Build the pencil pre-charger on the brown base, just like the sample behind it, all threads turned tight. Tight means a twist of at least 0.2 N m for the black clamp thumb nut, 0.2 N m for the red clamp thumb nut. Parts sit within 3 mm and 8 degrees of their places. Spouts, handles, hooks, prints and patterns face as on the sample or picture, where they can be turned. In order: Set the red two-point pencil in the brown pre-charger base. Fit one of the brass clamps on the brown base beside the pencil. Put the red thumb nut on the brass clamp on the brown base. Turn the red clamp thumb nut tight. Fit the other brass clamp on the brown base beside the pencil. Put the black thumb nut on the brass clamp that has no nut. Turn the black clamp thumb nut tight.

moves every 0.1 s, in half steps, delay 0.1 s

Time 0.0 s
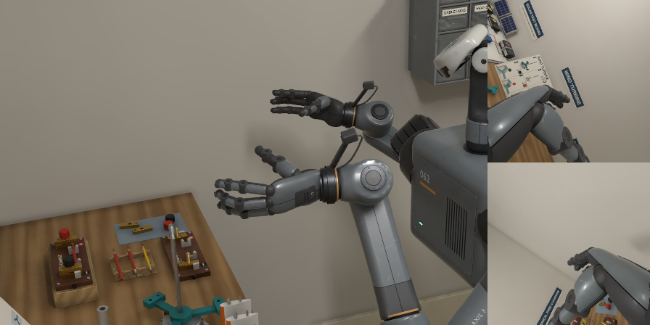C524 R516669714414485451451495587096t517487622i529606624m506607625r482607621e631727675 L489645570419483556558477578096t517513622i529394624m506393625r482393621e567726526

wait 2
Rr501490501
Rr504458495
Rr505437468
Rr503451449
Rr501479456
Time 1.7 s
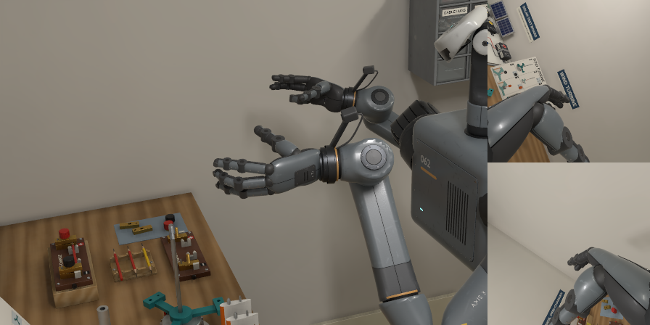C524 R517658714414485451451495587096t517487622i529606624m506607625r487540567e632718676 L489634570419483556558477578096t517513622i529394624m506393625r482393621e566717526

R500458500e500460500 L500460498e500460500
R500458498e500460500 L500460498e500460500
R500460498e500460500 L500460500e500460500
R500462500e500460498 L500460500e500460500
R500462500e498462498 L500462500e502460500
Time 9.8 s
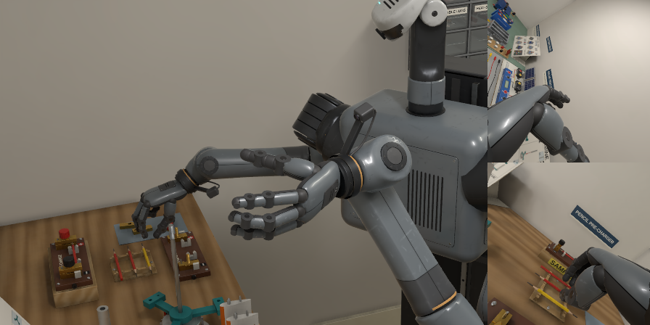C524 R426733679469595491409467474014t517532623i525562624m506562625r487540567e552690677 L491617499402483507511477597096t517513622i529394623m506393625r482393621e580698501

R446546494506500485500
R462540496504500490500
R478536497
R490536496500500498500
R494528497
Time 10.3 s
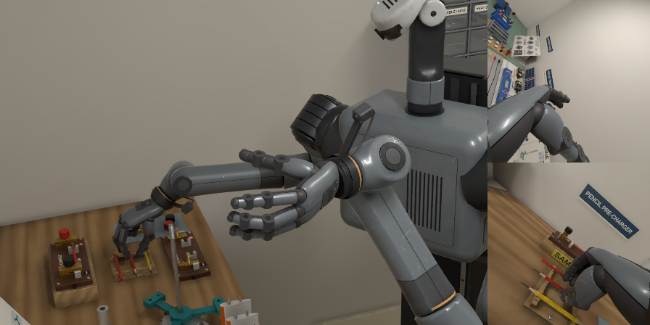C524 R415745678478597494406477474014t517532623i525562624m506562625r487540567e536694677 L491617499402483507511477597096t517513622i529394623m506393625r482393621e580698501

R496520499
R498510500
hold
hold
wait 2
Rt500502500i500498500m500497500
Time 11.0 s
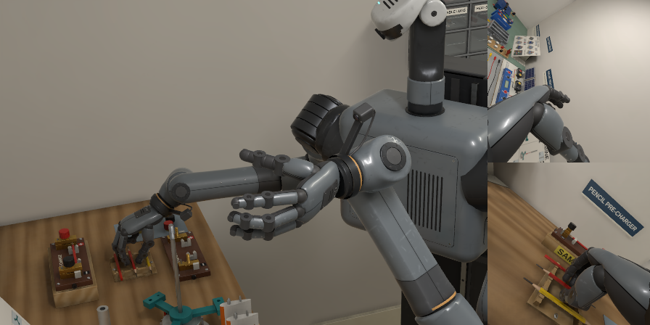C524 R415749678479598494406478474014t517532623i525562624m506562625r487540567e535696677 L491617499402483507511477597096t517513622i529394623m506393625r482393621e580698501

R500500498t500504500i500496500m500495500
Rt500504500m500495500
R500498498t500504500i500496500m500495500
Rt500504500i500496500m500495500
Rt500499500i500496500m500500499
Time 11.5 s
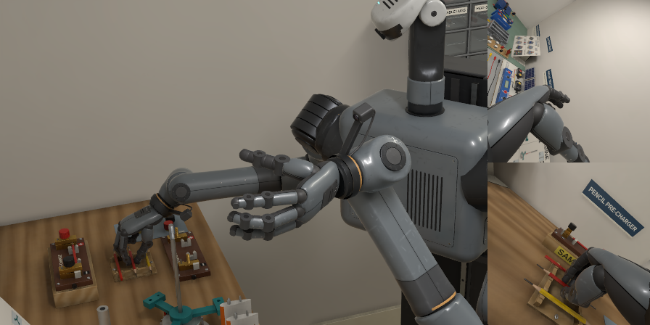C524 R415748677479598494406478474005t517536624i524557624m506556625r487540567e535696676 L491617499402483507511477597096t517513622i529394623m506393625r482393621e580698501

Rt500501500i500499500m500498499
Rt501503499m500497499r500500499
Rr500500498
Rr500500497
Rt500503499
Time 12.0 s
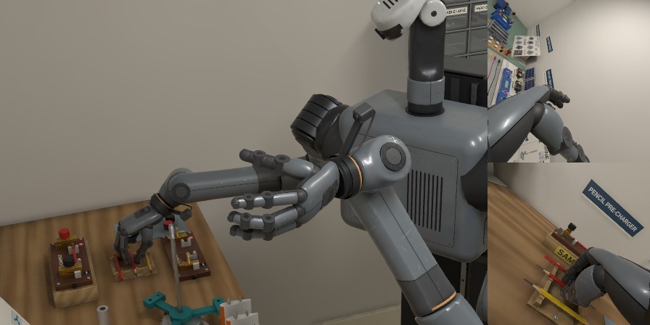C524 R415748677479597494406478474004t517536623i524557625m506556625r487540565e535696676 L491617499402483507511477597096t517513622i529394623m506393625r482393621e580698501

R500498500
R500490500
R502476500
R504458501
R508446503
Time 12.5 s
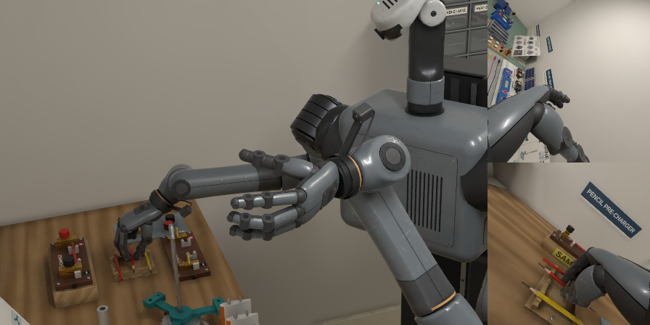C524 R415745677479598494406478474004t517536623i524557625m506555625r487540564e535695677 L491617499402483507511477597096t517513622i529394623m506393625r482393621e580698501

R533454509
R562472516
R583486523e577506474
R597494528500500502500e581528446
R599500526e583512450
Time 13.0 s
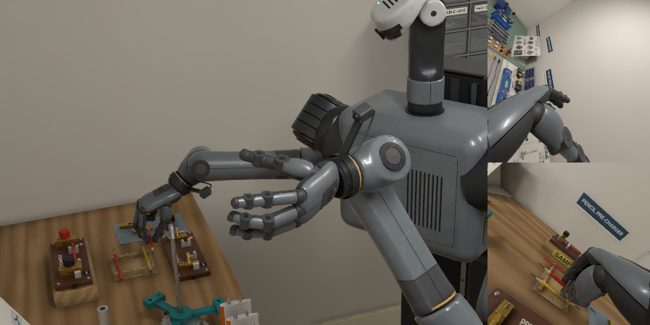C524 R430736682478597494406477474004t517536623i524557625m506555625r487540564e547692677 L491617500402483507511477597096t517513622i529394623m506393625r482393621e580698501

R593504525e576488468
R570510519500500498500
R544520513
R521528507
R508530503
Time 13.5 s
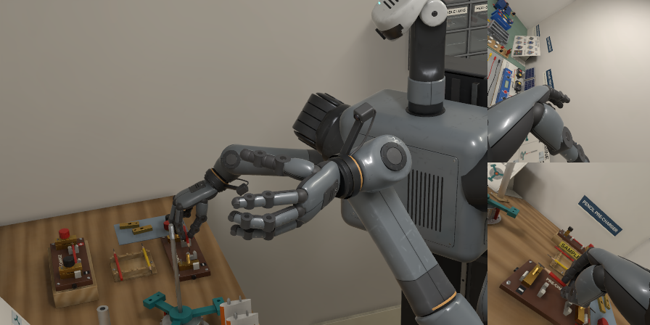C524 R449739687478597495406477474004t517536623i524557625m506555625r487540564e564692668 L491617499402483507511477597096t517513622i529394623m506393625r482393621e580698501

R500518498
hold
R500500500
hold
hold
R502508502504500501500
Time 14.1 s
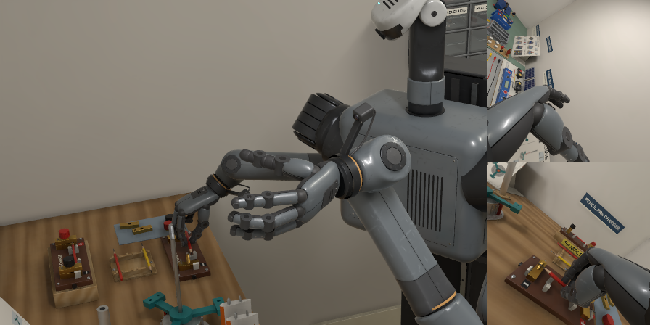C524 R449742687478597495406478474004t517536623i524557625m506555625r487540564e564692667 L491617499402483507511477597096t517513622i529394623m506393625r482393621e580698501

R502516502508498503500
R502516500506496503500
R500514498504498501500
R500512498
R500510500502500500500
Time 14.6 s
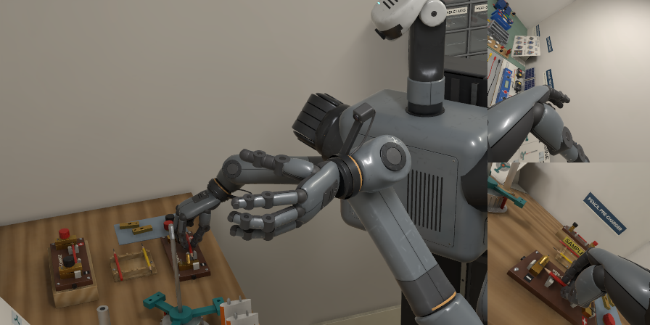C524 R449746687477597498407478471004t517536623i524557625m506555625r487540564e565693666 L491617499402483507511477597096t517513622i529394623m506393625r482393621e580698501

R500508500
hold
hold
Rr500501499
hold
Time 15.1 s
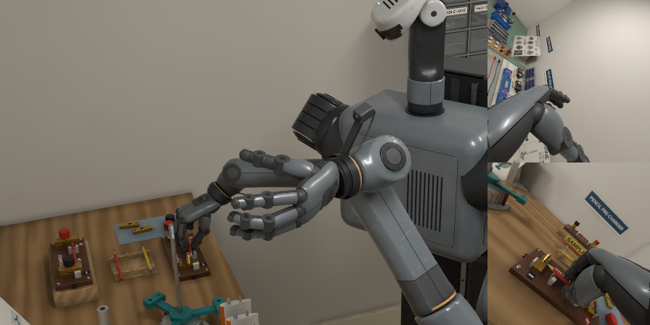C524 R449747687477597499407478471000t517538623i524556625m506553625r487540564e564694665 L491617499402483507511477597096t517513622i529394623m506393625r482393621e580698501

Rt500497501i500502500m500503500r500500501
R500500500t500491501i501508500m500510500r500499503
Rt500487501i501512500m500514500r500499504
R500498500m500512500
R500480500
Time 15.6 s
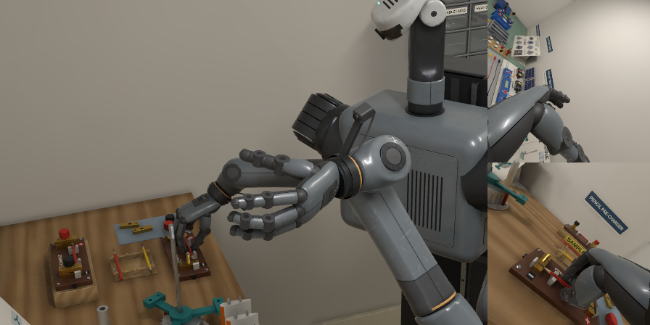C524 R449747687477597499407478471016t517531624i525563625m506562624r487540566e564694665 L491617499402483507511477597096t517513622i529394623m506393625r482393621e580698501

R500462502498500500500t500497500m500502500
R493450507498508500500
R483450518498522498500
R455468541499550494500e463534492
R425488563498578489500e419570477
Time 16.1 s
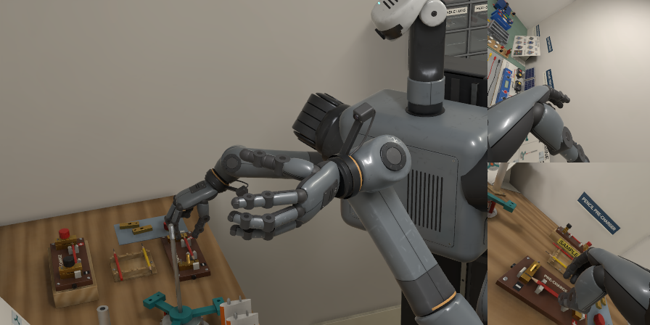C524 R448738689478598500405478479027t517525624i525568625m506569624r487540567e565692667 L491617499402483507511477597096t517513622i529394623m506393625r482393621e580698501

R411498575496594489500
R408500583494600489500
R410500583493600491500
R412498583493600493500
R414498582493598493500
